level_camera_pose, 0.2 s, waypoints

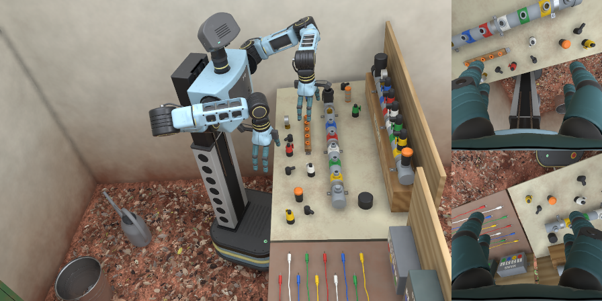R -54 992 1026, 0 100 1, 42 -1 91, 112, tips 19 -66 131, 19 66 131, -19 66 131, -19 -66 131. L 129 1012 1281, 0 100 1, -42 1 -91, 112, tips 19 66 131, 19 -66 131, -19 -66 131, -19 66 131. Base. Camera 1380, -14 67 73, 98 20 0
R486748507500600501542499591112t500500500i500500500m500500500r500500500 L532753570500600501458501409112t500500500i500500500m500500500r500500500 B500500500

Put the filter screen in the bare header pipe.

R486748508500600500542500591112 L532753571500600500458500409112 B499501501
